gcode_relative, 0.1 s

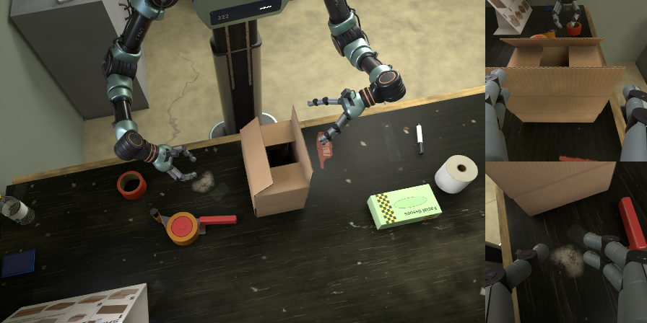R 443 -293 173, 11 66 -74, 94 -30 -13, 39, tips 0 -29 145, 12 28 147, -12 28 146. L 467 137 304, -5 -88 -46, -99 9 -6, 126, tips 0 75 146, 12 -74 147, -12 -74 147. Base. Camera 1082 -213 1318, -47 7 -88, 25 97 -5

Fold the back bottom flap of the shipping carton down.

T1 G91 G1 X3.6 Y20.9 Z10.3 A2.5 B-2.2 C2.1 S39.3
T2 G91 G1 X0.6 Y-0.6 Z-3.7
